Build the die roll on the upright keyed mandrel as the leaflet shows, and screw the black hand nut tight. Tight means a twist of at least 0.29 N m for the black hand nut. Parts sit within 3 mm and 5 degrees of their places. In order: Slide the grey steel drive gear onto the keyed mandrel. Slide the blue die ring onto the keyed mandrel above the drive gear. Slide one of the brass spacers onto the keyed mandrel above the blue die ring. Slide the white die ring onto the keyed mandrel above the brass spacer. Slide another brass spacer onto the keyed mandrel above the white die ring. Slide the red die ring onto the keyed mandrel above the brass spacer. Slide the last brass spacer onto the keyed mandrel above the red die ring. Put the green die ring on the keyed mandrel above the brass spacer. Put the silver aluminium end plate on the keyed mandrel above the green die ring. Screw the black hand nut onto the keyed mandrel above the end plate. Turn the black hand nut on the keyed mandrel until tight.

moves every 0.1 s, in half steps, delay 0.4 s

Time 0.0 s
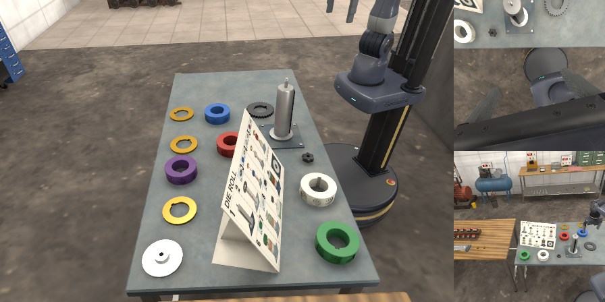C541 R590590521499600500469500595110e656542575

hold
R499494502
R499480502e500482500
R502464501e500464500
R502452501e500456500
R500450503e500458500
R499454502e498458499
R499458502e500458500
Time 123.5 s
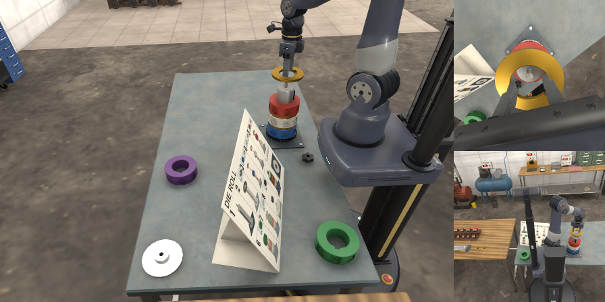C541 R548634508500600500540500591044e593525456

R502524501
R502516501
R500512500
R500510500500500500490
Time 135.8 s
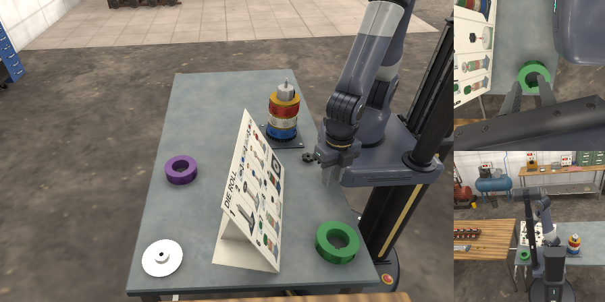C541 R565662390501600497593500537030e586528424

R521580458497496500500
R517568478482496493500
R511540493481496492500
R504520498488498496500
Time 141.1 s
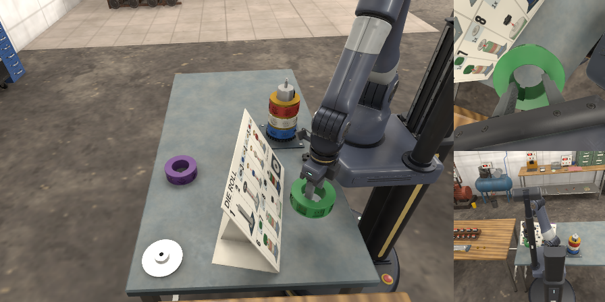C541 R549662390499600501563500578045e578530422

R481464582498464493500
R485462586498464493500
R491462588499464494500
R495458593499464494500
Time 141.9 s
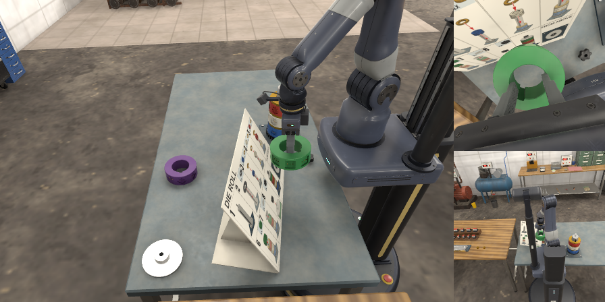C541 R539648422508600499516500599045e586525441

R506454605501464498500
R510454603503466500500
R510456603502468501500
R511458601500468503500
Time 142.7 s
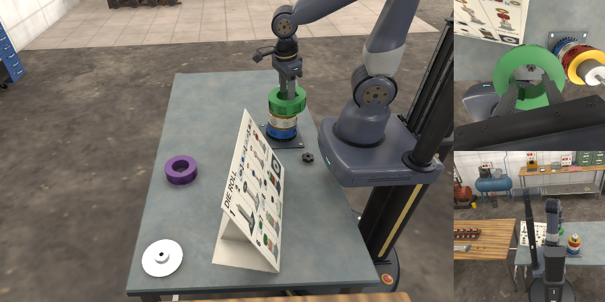C541 R542630466511599503465501594045e603524446

R514494598497472507500
R513502590497476507500
R511506576497480507500
R508504555498486506500
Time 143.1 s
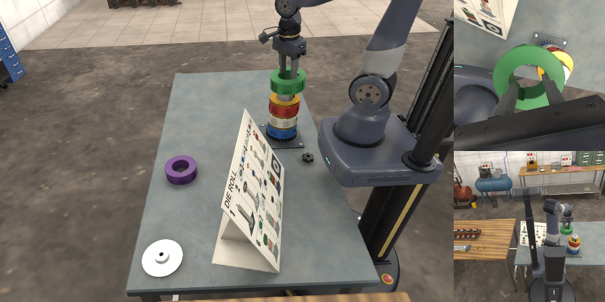C541 R545623490506600503443501582045e603524445

R505502535499490502500
R500500516
hold
R499498502502500501500
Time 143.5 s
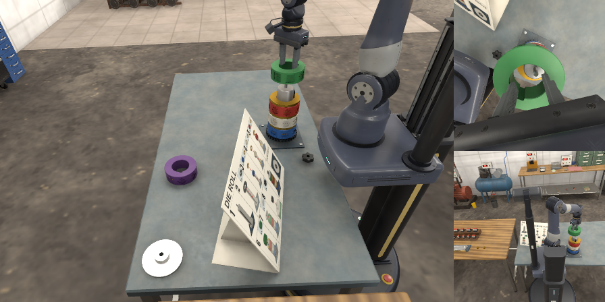C541 R548625505501600500432500573045e598524449

hold
hold
hold
hold
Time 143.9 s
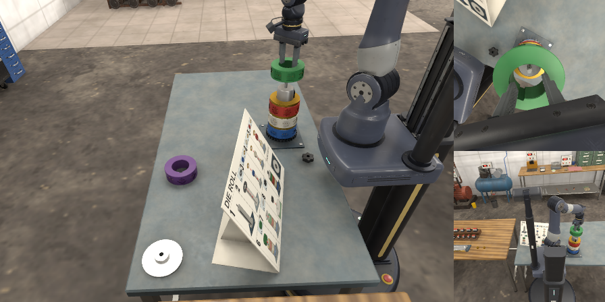C541 R548625508500600500429500571045e596524452

R501498498
R501508498
R502520501500502500500
R502532501
R500538500
R501536498
R501528498
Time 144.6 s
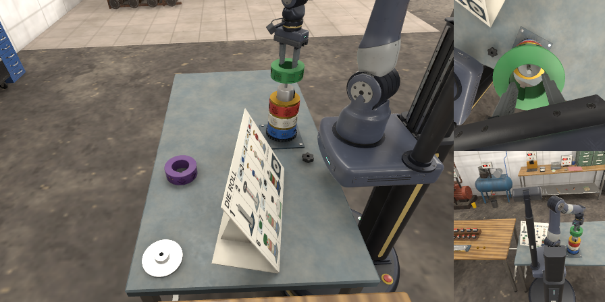C541 R548628508500600500430500571045e595524453

R500520500
R500514500
R500512500
R500512500
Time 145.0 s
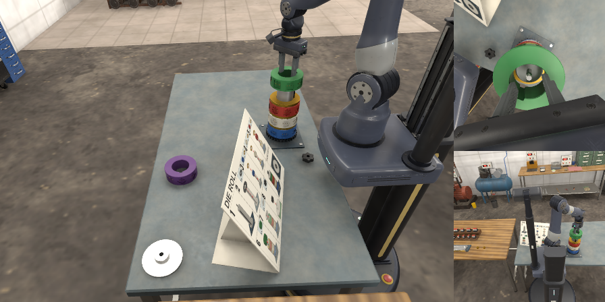C541 R549635508500600500430500571045e593525456

R500514500
R500516500
R501516498
R501516498
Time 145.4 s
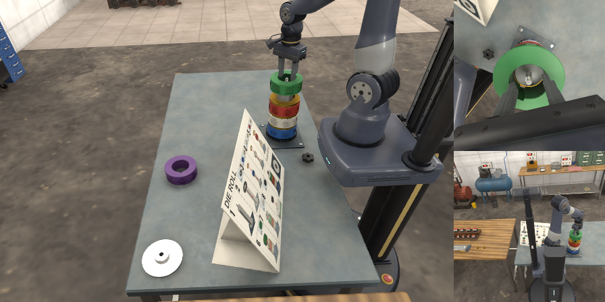C541 R548640508500600500430500571045e590525459

R500516500
R500516500
R500516500
R500514500500500500490
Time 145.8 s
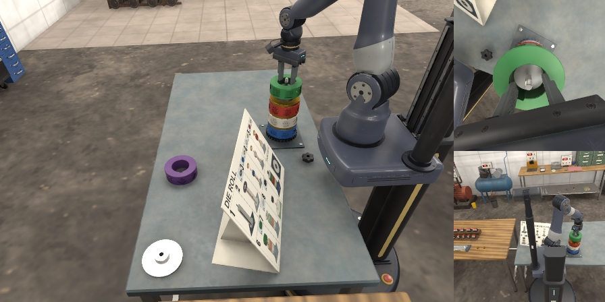C541 R548644508500600500430500571045e588526461

R500508500500500500490
R500500500500500500490
hold
R501500498
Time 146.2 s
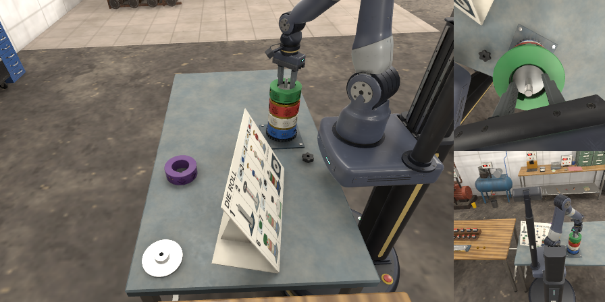C541 R548648508500600500430500571044e586527464

hold
hold
hold
hold
hold
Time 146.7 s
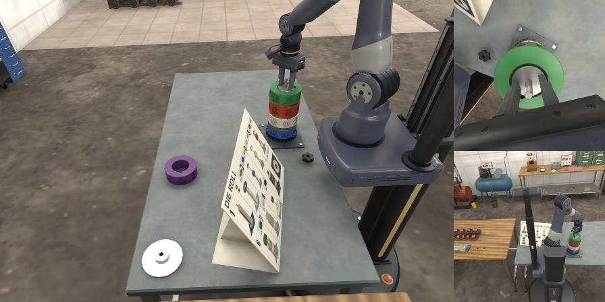C541 R548648508500600500430500571034e586527464

R500486500
R500468500499500502530
R500444500
R497430495
R475442470500498500500
R449464442500494500500
R432480422498492499500
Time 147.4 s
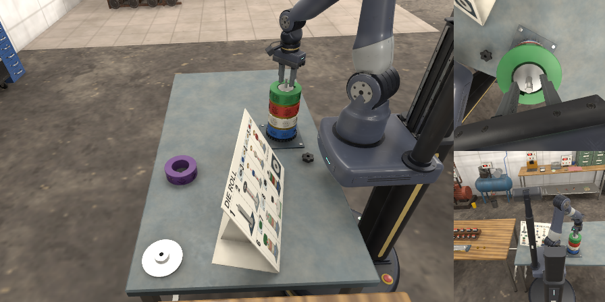C541 R549643508500600500430500571043e588526462

R425488414498494499500
R422492412500494500500
R422494412499494502500
R428498420497494500500
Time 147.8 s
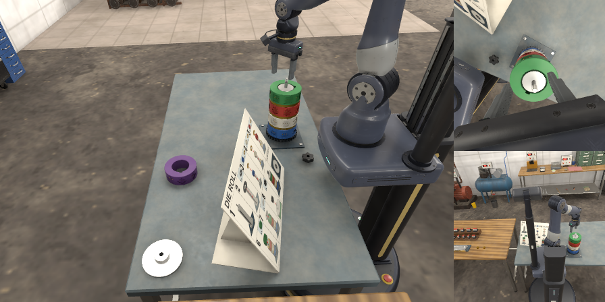C541 R541632500500600500428500569064e593524454

R438498430497496500500
R455500451
R474500472499498502500
R487500487
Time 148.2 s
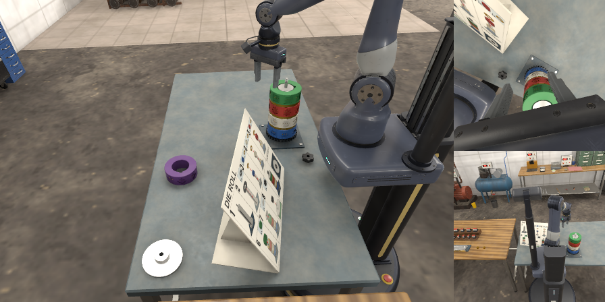C541 R524630481500600500425500566064e590525452

hold
hold
hold
B504501500
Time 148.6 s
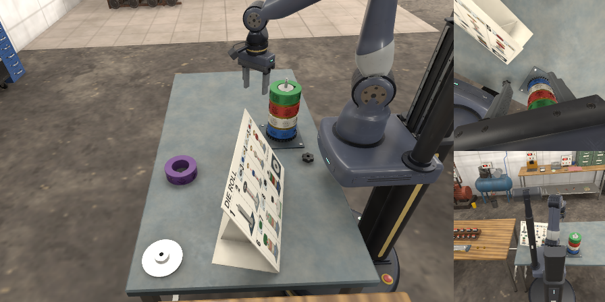C541 R516630471500600500424500565064e585525452

B516502500
B530504499
B538505499
R496502499 B534505499
B520503500
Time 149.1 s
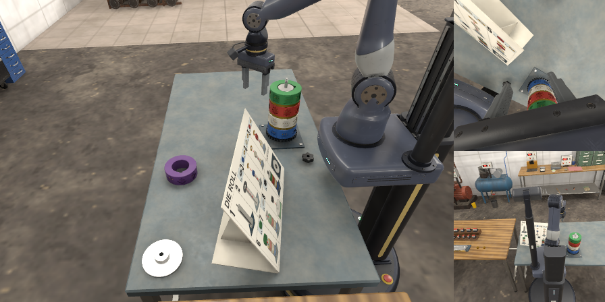C541 R515630471500600500424500565064e584525451

hold
hold
hold
hold
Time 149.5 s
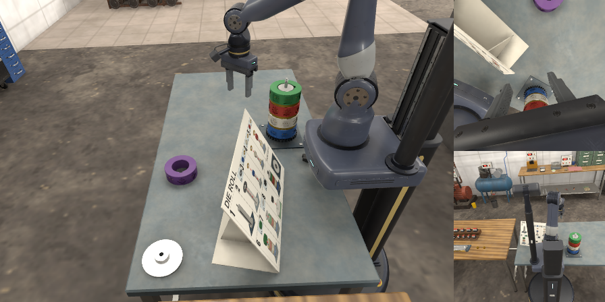C541 R499631469500600500424500565064e569525449

hold
hold
R500500500
R492500491
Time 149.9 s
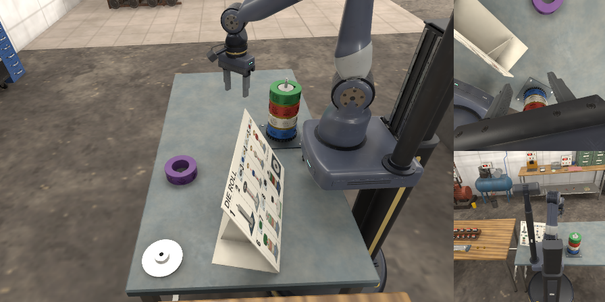C541 R500630469500600500424500565064e569525449

R478500480
R457502461
R439506441501500498500
R428514424
R422522412
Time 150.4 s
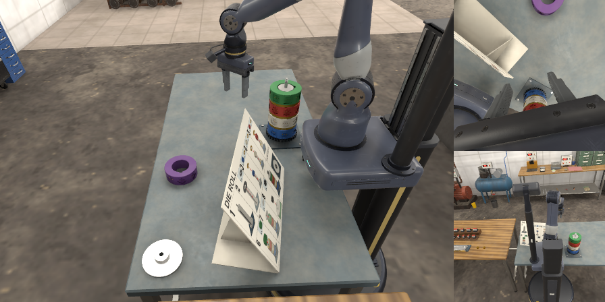C541 R499631468500600500424500565064e568526449

R425536404500498500500
R435550402
R445562402499498502500
R452568403499496502500
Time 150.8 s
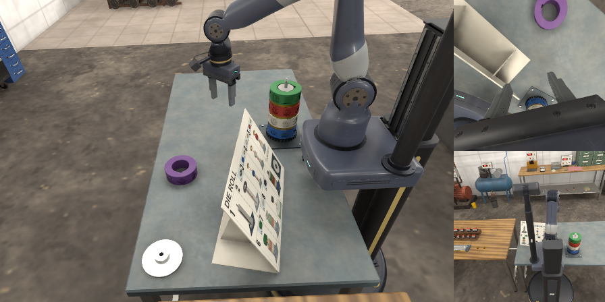C541 R487632456501600501424500565064e558528447

R457570404
R458570402499498502500
R459572401499496502500
R461574402
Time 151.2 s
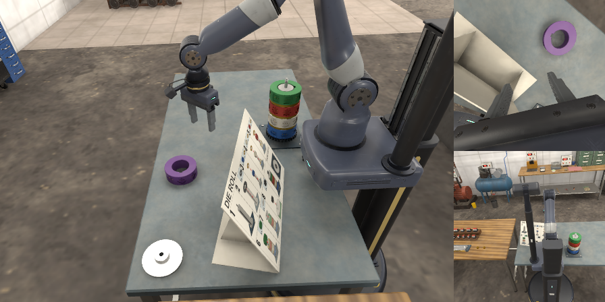C541 R471645432501600501423500563064e538537438

R462574403499496502500
R463572402
R463570402499498502500
R465570403499498502500
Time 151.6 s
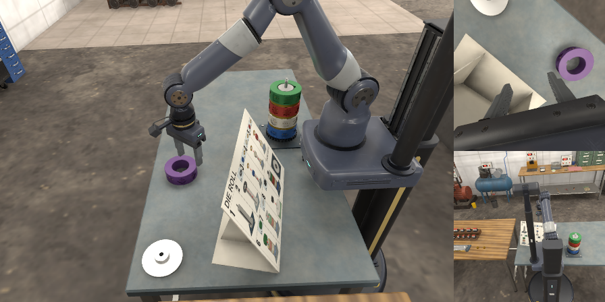C541 R463658413501600501421500561064e527546429

R464570404497496500500
R464568404
R468560415498498503500
R474550430498498503500
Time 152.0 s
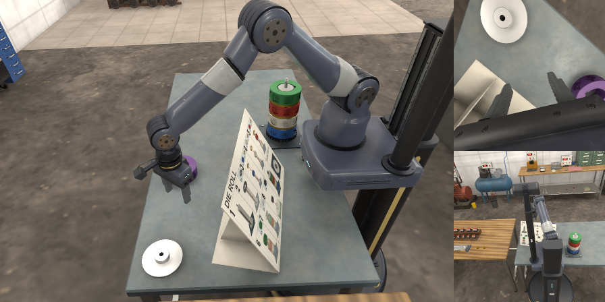C541 R454676389501600502420500560064e514567413

R480534451
R487520472
R494508488
hold
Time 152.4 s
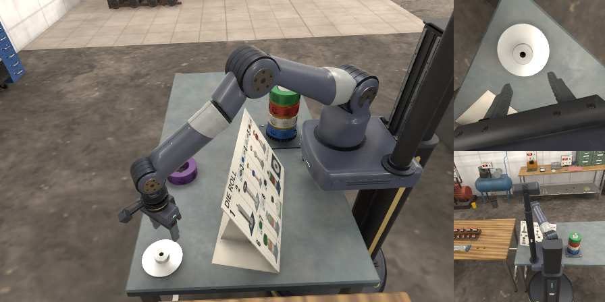C541 R447691369501600501418500558064e509587402

hold
hold
hold
hold
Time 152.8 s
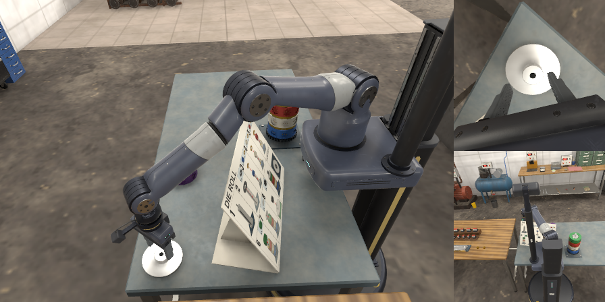C541 R444695363500600500418500558064e508593400

R502496504
hold
R503496502
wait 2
R498518506
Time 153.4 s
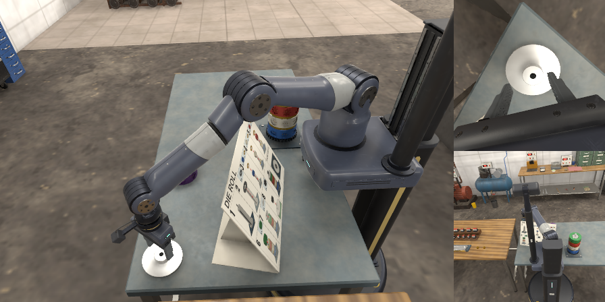C541 R444695363500600500418500558064e508593400

R494538511
R494544511
R498538506
R500528503
